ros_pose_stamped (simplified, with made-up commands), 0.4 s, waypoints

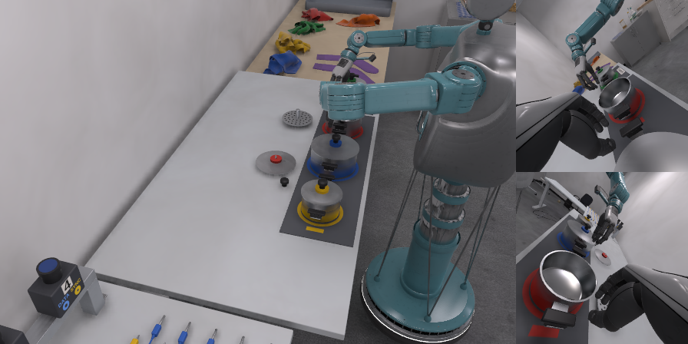R 522 -149 966, 2 13 -99, 18 98 13, 22, tips 15 28 124, 21 66 125, 4 65 125. L 447 90 979, 5 -13 -99, -39 91 -14, 23, tips 15 -28 124, 21 -65 125, 4 -66 126. Base. Camera -59 1418 1796, 42 -68 -60, -85 -52 0
right_pose: {position: {x: 0.5223, y: -0.1489, z: 0.9661}, orientation: {x: 0.089, y: 0.994, z: 0.065, w: 0.002}}
right_gripper: {position: 0.0222}
right_thumb: {thumb_x: 0.0152, thumb_y: 0.0283, thumb_z: 0.1240}
right_index: {index_x: 0.0214, index_y: 0.0657, index_z: 0.1251}
right_middle: {middle_x: 0.0039, middle_y: 0.0653, middle_z: 0.1251}
left_pose: {position: {x: 0.4470, y: 0.0902, z: 0.9793}, orientation: {x: -0.201, y: 0.977, z: -0.068, w: 0.012}}
left_gripper: {position: 0.0227}
left_thumb: {thumb_x: 0.0145, thumb_y: -0.0277, thumb_z: 0.1245}
left_index: {index_x: 0.0209, index_y: -0.0654, index_z: 0.1251}
left_middle: {middle_x: 0.0044, middle_y: -0.0656, middle_z: 0.1256}
base: {forward: 0.0000, left: 0.0000, turn_left: 0.000}

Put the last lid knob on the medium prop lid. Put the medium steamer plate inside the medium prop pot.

right_pose: {position: {x: 0.5830, y: -0.1057, z: 0.9625}, orientation: {x: 0.330, y: 0.943, z: 0.033, w: 0.009}}
right_gripper: {position: 0.0220}
right_thumb: {thumb_x: 0.0147, thumb_y: 0.0279, thumb_z: 0.1233}
right_index: {index_x: 0.0215, index_y: 0.0657, index_z: 0.1251}
right_middle: {middle_x: 0.0034, middle_y: 0.0652, middle_z: 0.1250}
left_pose: {position: {x: 0.4707, y: 0.2285, z: 0.9718}, orientation: {x: -0.329, y: 0.944, z: -0.037, w: 0.009}}
left_gripper: {position: 0.0225}
left_thumb: {thumb_x: 0.0146, thumb_y: -0.0278, thumb_z: 0.1245}
left_index: {index_x: 0.0210, index_y: -0.0652, index_z: 0.1250}
left_middle: {middle_x: 0.0044, middle_y: -0.0655, middle_z: 0.1257}
base: {forward: 0.0000, left: -0.0001, turn_left: 0.000}
